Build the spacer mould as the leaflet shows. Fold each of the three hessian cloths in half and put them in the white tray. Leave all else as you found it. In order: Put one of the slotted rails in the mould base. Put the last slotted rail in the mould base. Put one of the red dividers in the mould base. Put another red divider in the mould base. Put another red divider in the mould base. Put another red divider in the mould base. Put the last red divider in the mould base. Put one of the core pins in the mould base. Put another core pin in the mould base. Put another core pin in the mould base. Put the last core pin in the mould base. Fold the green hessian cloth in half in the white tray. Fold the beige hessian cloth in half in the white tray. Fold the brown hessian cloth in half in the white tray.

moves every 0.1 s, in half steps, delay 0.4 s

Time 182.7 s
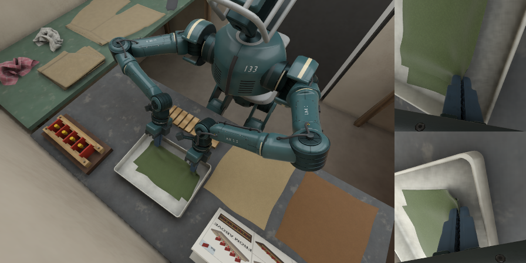C561 R446689340475590465553543573003e417628419 L487689311476591466553542574002e563614297

hold
hold
hold
hold
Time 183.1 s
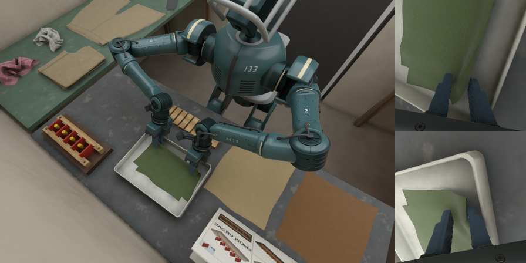C561 R446689340475590465553543573024e417628419 L487689311476591466553542574024e563614297

R502494502 L502492502
R503486505 L503484505
R507474509 L505474507
R506466511500498500500 L507466509
R503462507505498497500e501474506 L505462507502502498500
R500460500507500495500 L500460500505502497500
R493460491511500494500 L493462491509500493500
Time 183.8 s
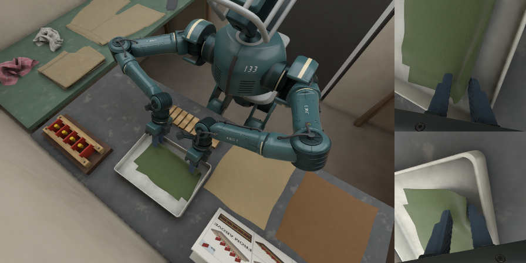C561 R447687341475590466553543573024e417627420 L488687312476591466553542574024e564612297

R490462484513500492500 L490462486514500490500
R487464482514500490500 L488462484514500490500
R487464482514500490500 L487462482514500490500
R487462482514500490500 L486464484514500490500
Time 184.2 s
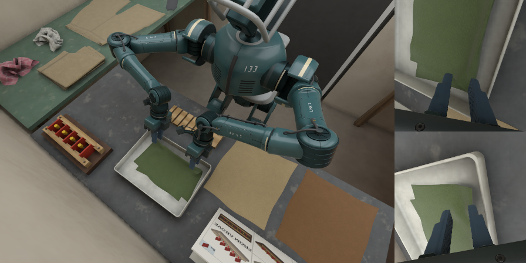C561 R448680342477592468553540575024e417623421 L488680313476591467554540574024e566609298

R487462482514500490500 L486462484514500490500e487490508
R489462482514500490500 L487462482514500490500e484490510
R489464480514500490500 L487464480514500490500e482492510
R483472475516500488500 L485472478516500488500
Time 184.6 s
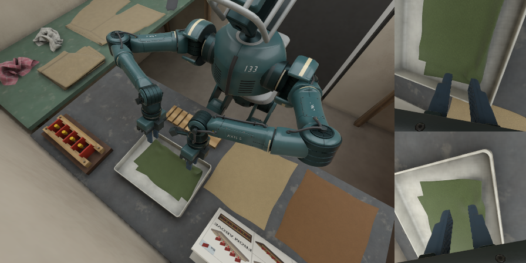C561 R445672339483596477556529578024e418620417 L486673310483596476556529578024e565608298

R480478473516500488500 L481478475516500488500
R481486475516500490500 L481486475514500490500
R483490477513500492500 L483490477511500492500
R489494482509500495500 L489494482509500493500
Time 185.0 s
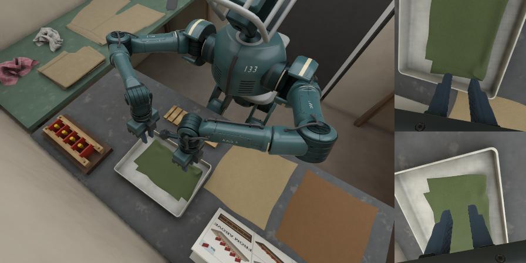C561 R442663334492599488558515580024e421616410 L483664305491599488558515580024e561606301

R492496489505500497500 L492496489507500495500
R495498493502500498500
R498500498
L500500500
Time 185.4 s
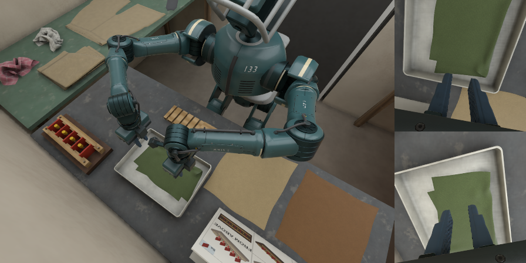C561 R439660329499600499558502581024e424616402 L479661300498600498558503581024e555608302

hold
L498502498
R498508498 L497508495
R496518497 L495518493500500500497
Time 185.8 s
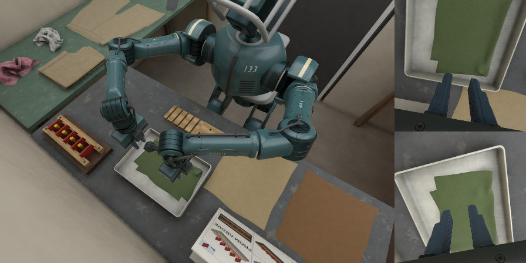C561 R438660328500600500558500581024e425616401 L478661299500600500559500581024e553609303

R495532495500502500500 L493532491500502500497
R493540493500502500497 L492542489
R493548491500502500500 L490548486500502500500
R491552491500502500500 L488550484498502500500
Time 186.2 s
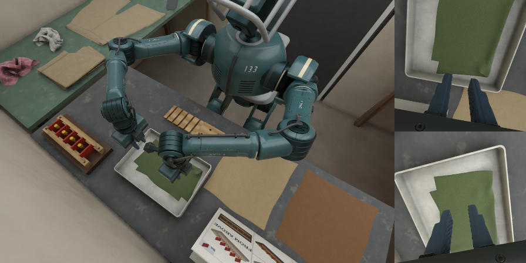C561 R438661328500600500558500581024e425616401 L478662299500600500558500581024e553609303

R492552489498504500500 L488554484e490524501
R491552491500504500497 L488554486500502500496e488522502
R491552491 L488552484500504500500
R491550491500502502500 L488552484
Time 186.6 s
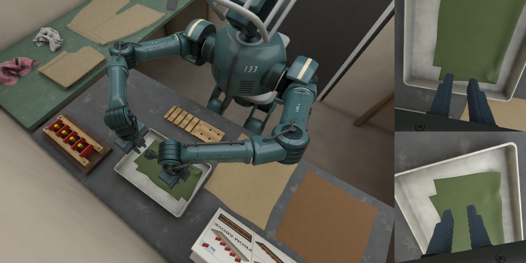C561 R436670326500600500559500581021e425620400 L476670296500600500560500580021e551614302

R493546491498504500500 L490546486500502502500
R493538493 L491538491
R497528495 L493528491500502500500
R499518496 L495518493
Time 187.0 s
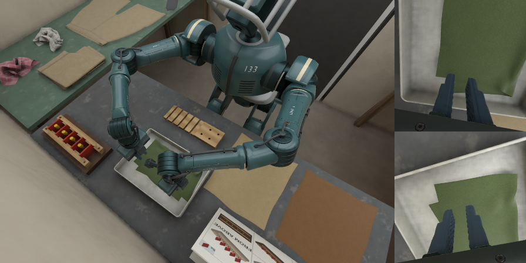C561 R434682324500600501561500579018e425626398 L473683293500600500562500579017e547621302

R498510498 L498510498
hold
L500500500
hold
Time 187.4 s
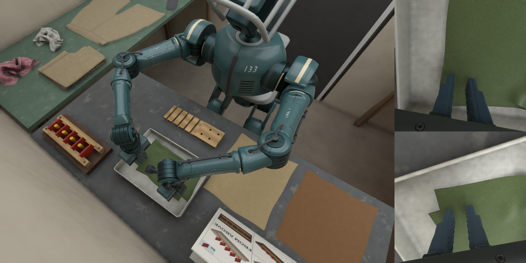C561 R433688323500600500562500578018e425629398 L472689291500600500562500578017e546624303

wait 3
R500500500
R500502500 L500502500
hold
R500504500 L500504500
hold
R500504500 L500504500
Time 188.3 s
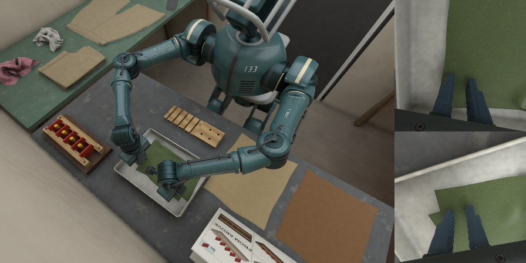C561 R433689323500600500562500578018e425630397 L472690291500600500562500578017e545625303

hold
R500502500 L500502500
R500502500 L500502500
hold
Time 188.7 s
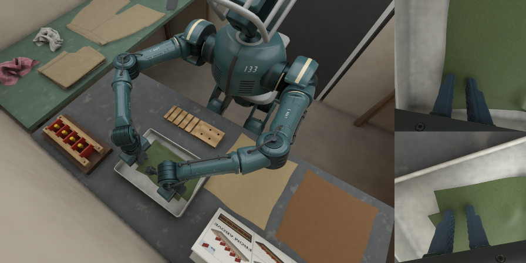C561 R433690323500600500562500578018e425630397 L472690291500600500562500578017e545625303

R500504500 L500502500
L500502500
R500502500 L500504500
R500502500
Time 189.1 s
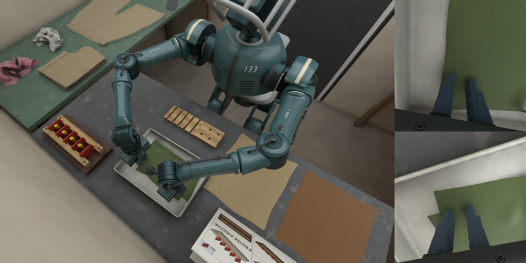C561 R433690323500600500562500578018e425630397 L472691291500600500562500578017e545626303

L500502500
R500502500 L500502500
hold
R500500500500500500497
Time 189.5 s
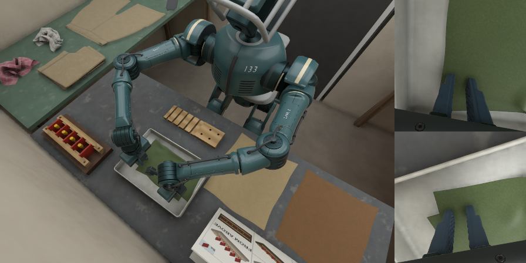C561 R433691323500600500562500578018e425630397 L472691291500600500562500578017e545626303

R500500500500500500508
hold
hold
hold
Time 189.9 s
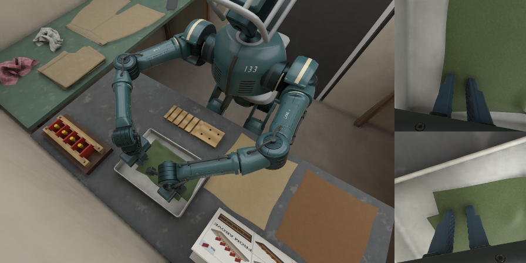C561 R433691323500600500562500578016e425631397 L472692291500600500562500578017e545626303

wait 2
R500502500 L500502500
hold
R500502500 L500502500
R500502500 L500502500
L500504500
hold
L500502500
L500502500500500500497
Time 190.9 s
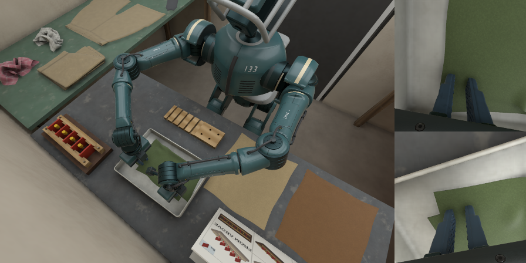C561 R433691323500600500562500578016e425631397 L472692291500600500562500578017e545626303

R503502496 L502504500500498500500
R503502494500498500500 L504504499
R503502494500496500500 L506504499500496500500
R501502496 L506504499
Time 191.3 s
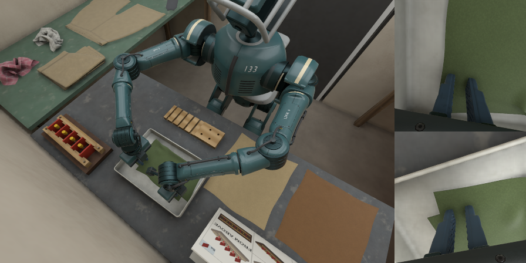C561 R433691323500600500562500578016e425631397 L472692291500600500562500578017e545627303

R503502494500498500500 L506504499500496500500
R503502494500498500500 L507502497
R503502494500496500500 L507502497500498500500
L506504499500498500500
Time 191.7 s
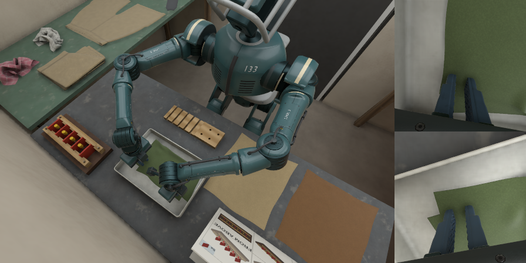C561 R434691322500600500561500579016e425631397 L473693291500600500561500579014e546627302

R503502494500496500500 L506502499500496500500
R503502494 L506502499
R503502494500498500500 L506502499500496498500
R501502496500498500500 L506502499
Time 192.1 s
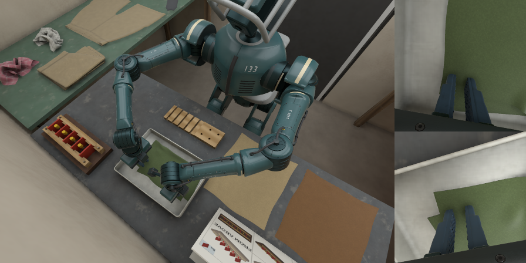C561 R434691321500600499560500580016e426631396 L474693290500600500560501580014e547626302

hold
hold
hold
hold
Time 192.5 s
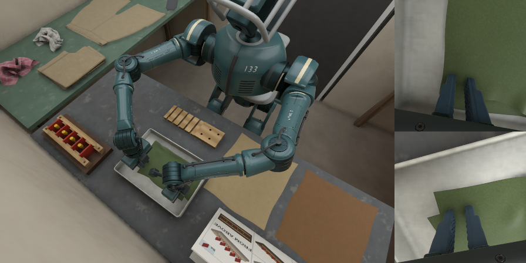C561 R434691320500600500558500581016e426631395 L475693290500600500558500582014e548626301

R498502502 L496502499
R497502504500502500500 L494502501500502500500
R495502505 L494502501
R495502505500502500500 L494502501500504500500
R495502505502504500500 L494502501
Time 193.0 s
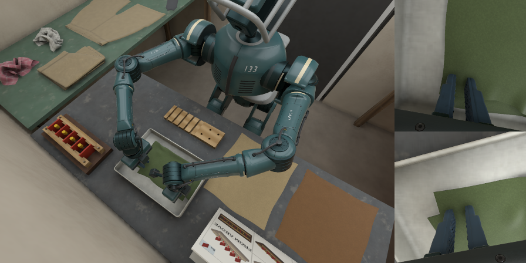C561 R435691320500600499558501582016e426631395 L475693290500600500557500582014e548626301

R497502506 L494502501
R497502506500502500500 L494502501500502502500
R495502505500502500500 L493502503500504502500
R495502505500504500500 L493502503
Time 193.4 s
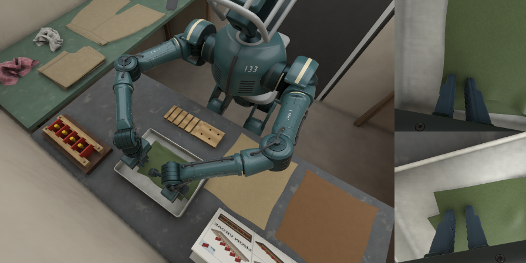C561 R434691321500600499559501581016e426631395 L474693291500600500559500581014e548626302

R495502505 L492502501500502500500
R495502505500502500500 L494502501500502500500
R495502505500502500500 L494502501500502500500
R497502506 L494502501500502500500
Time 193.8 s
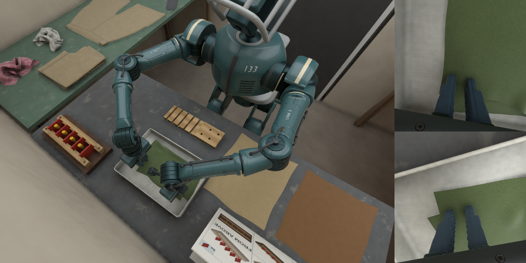C561 R433691322500600500560500580016e425631396 L473693291499600500560501580014e547627302

R497502506500502500500 L494502501500502500500
L496502501500502500500
hold
hold
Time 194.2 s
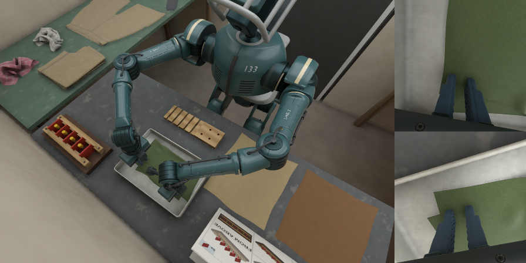C561 R432691323500600499562501579016e425631397 L472693291500600500561501579014e546627303

hold
R498498500 L500500500
R498492500 L500494500
R498484498 L498488500
R499478496 L498482500
R494482487 L499482496
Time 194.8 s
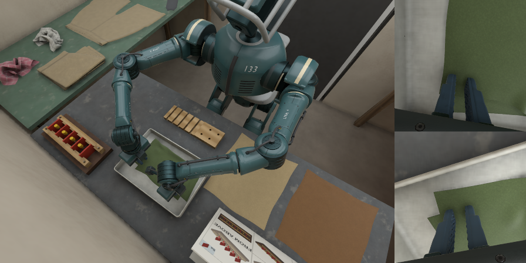C561 R432691324500600499562501578016e424631398 L471693291500600500562501578014e545627303

R489490480497498504500 L499484492498498502500
R485496476495496503500 L496490485495498503500
R483496475495496503500 L495492479495496503500
R484498473495498503500 L495494477495496503500
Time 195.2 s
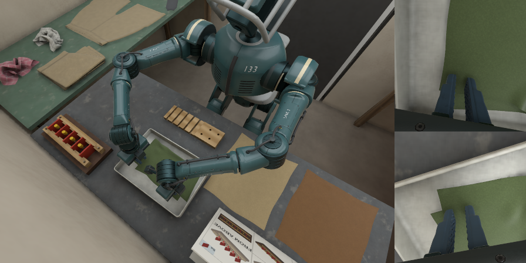C561 R432688323500600499562501578016e424630398 L471690291500600500562501578014e545626303

R486498472495498503500 L495496477495496503500
R487498476495496503500 L495496479495496503500
R489498480495496503500 L494498483495496503500
R490500486 L496498489495498503500
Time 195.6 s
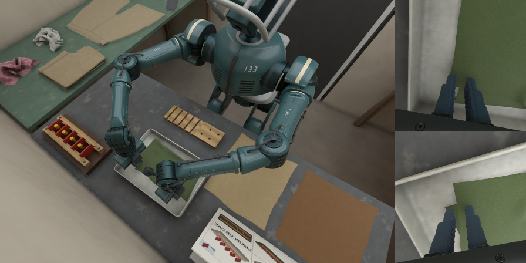C561 R429687318498600497560504580016e426629395 L470688288498600497560504580014e545625303

R493500491 L499498492
R497500493
L500500498
R500500500
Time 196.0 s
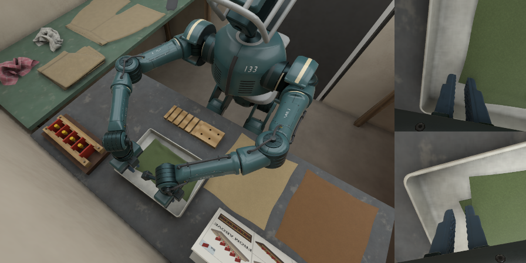C561 R426686313496600494559508581016e428629392 L469687284496600494558508581014e545625303

hold
hold
R498502500500500502500 L500504500
R498506500 L498508498
R498512500 L499514494
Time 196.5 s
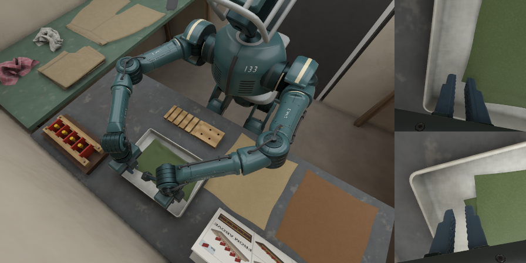C561 R425686312496600494558508581016e429629391 L469687283495600493558509581014e545625303

R498518500 L499518494
R498518500498500500500 L499520494
R498514500 L499516494
R498512500 L499512494
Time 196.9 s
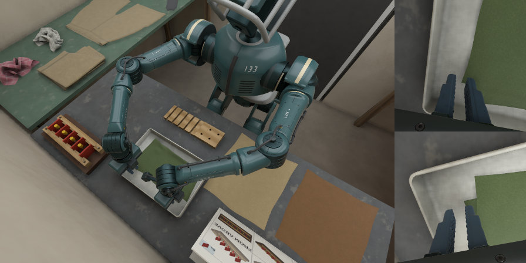C561 R425688312495600494558508581016e429630391 L469688283495600493558509581014e545626303

R498508500 L499508496
hold
R500502500 L500502500
hold
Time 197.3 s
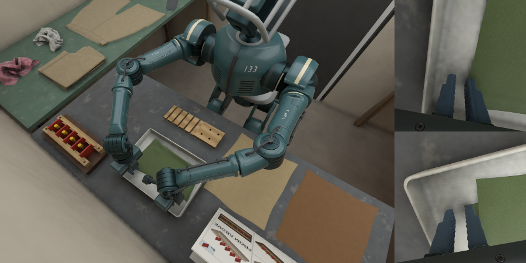C561 R425691312495600493558509581016e429632391 L469692282495600493558509581014e544628304

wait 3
L500502500
hold
L500502500500498500503
L500502500500498500503
L500502500500500500500
hold
hold
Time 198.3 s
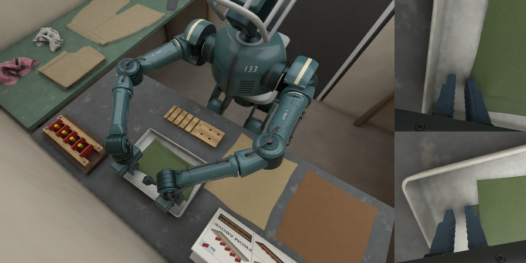C561 R425691312495600493558509581016e429632391 L469693281495600493558509581014e544629304

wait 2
R498502500 L502504498
R498502502 L502502498
R497502504 L504502499
R495502503 L504502499
R495502503 L504502499
R497502504 L504502499
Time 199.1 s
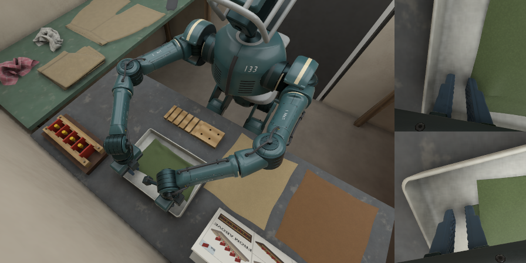C561 R425691312495600493558509581016e429632391 L469693281495600493558509581017e544629303

R497502504 L504502499
R495502503 L504502499
R495502503 L504502499
R497502504
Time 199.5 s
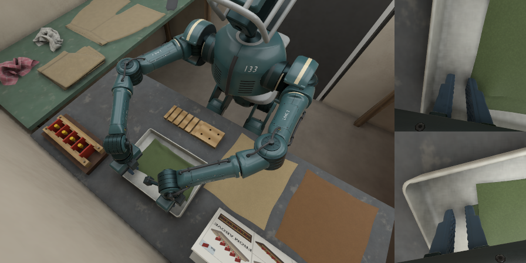C561 R424691313495600493558509581016e428632392 L470693281495600493558509581017e545629303

L502502498
hold
hold
L500502498
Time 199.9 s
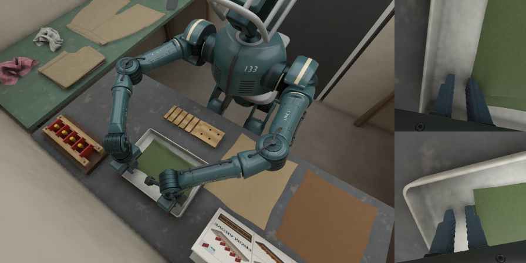C561 R424691314495600493558509581016e428632392 L470693281495600493558509581017e546628302

hold
R498502502 L502502498
L504502499
R495504503 L505502497
L505502497
R495502503
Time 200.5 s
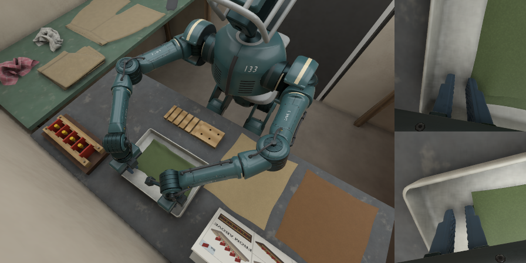C561 R423691314495600493558509581016e428632393 L471692281495600493558509581017e546628302

L504502499
R495502503 L504502499
L504502499
R496502501 L505502497
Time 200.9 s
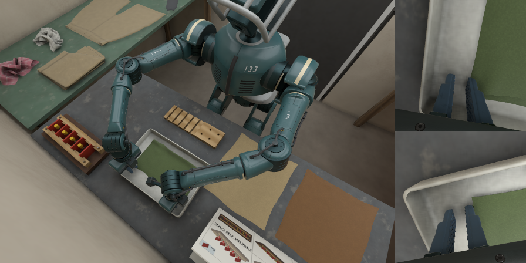C561 R423691314495600493558509581016e427632393 L472692280495600493558509581017e547628302

R496502501 L505502497
hold
hold
hold
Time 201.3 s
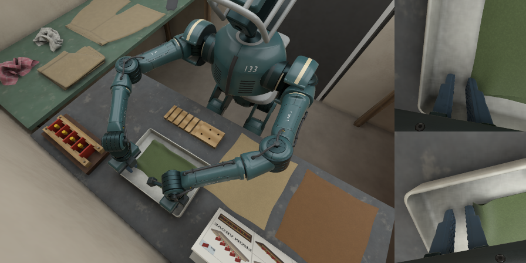C561 R422691315495600493558509581016e427632394 L472693280495600493558509581017e548628301

R498494500 L500492500
R498482500 L500482498
R500468498 L500466500
R504458499500498500508 L500456502500500500506
R514452504502498500500 L505452509
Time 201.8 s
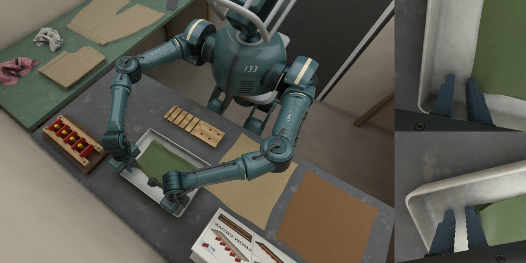C561 R422691315495600493558509581016e427632394 L473692280495600493558508581017e548628301

R525452512502500498515 L512452516502500498511
R530452517502500498500 L517452523505500497500
R530454519504500499507 L517452525505500497507
R532454517505500497500 L516452527e516466498
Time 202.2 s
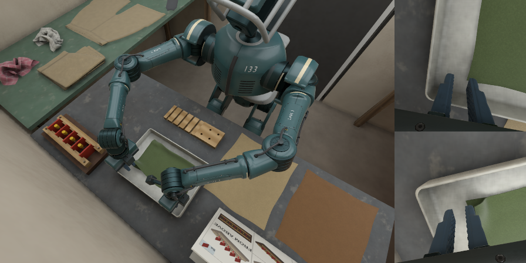C561 R422684315495600493558509581021e427629394 L473685280495600493558509581023e549625301

R532456517505500497507 L516452527502500498508
R532454519 L517452525505500497500
R532454519504500499507 L519452525505500497507
R530454517505500497500 L519452525
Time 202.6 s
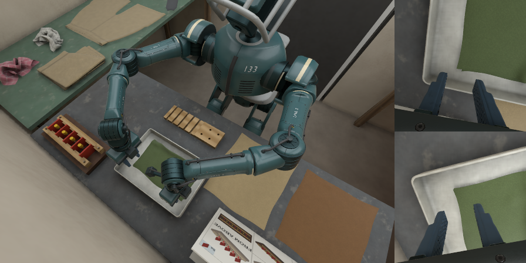C561 R429673319496600495558506581039e426623396 L477674286497600495558506581038e553618300

R530456517505500497505 L517454525502502498505
R526460514 L515458522505500497500
R524466514502500498500 L513466520
R517476509 L508474513502500498500
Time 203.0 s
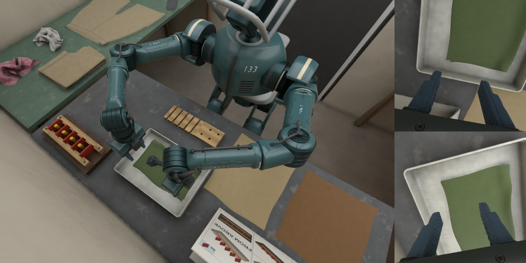C561 R435665322497600497558504581053e426620397 L480665290498600497558503581053e555614300

R511484506502500498500 L507484509
R506492503 L503492505
R502498500500500498503 L500498502500500500503
R500500500500500500500
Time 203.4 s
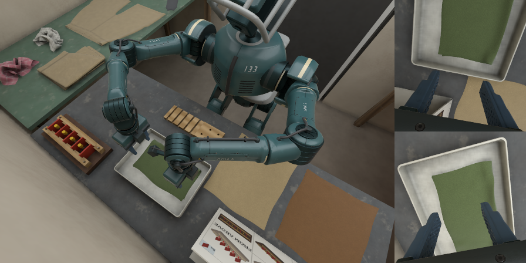C561 R440657325499600499558501581058e427616398 L483657295499600499558501581058e557610300

hold
hold
hold
R511500508 L511500508e510492498
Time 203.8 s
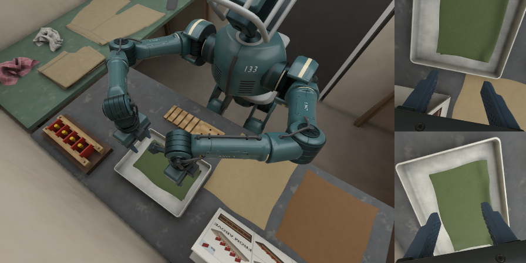C561 R441655326500600500558500581061e427615398 L483655296500600500558500581061e558609301

R522500517 L522498517e521488495
R536498530 L536496530
R549496538500500500503 L547498539
R558496545 L556498545
R562496548500500498500 L560498547502500498503
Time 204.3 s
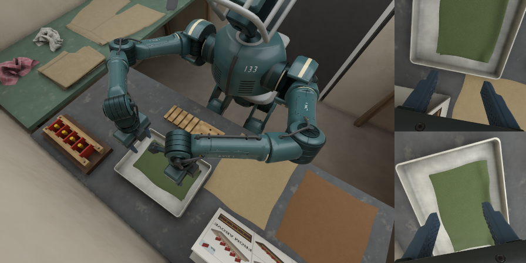C561 R442656326499600500558500581061e427615398 L484655296500600500558500581061e558609300

R563498550e495488519 L563496552e554490492
R563496550 L561496552502500498503e551488496
R563496552 L561498552e549490497
R559496549502500498503 L559498549
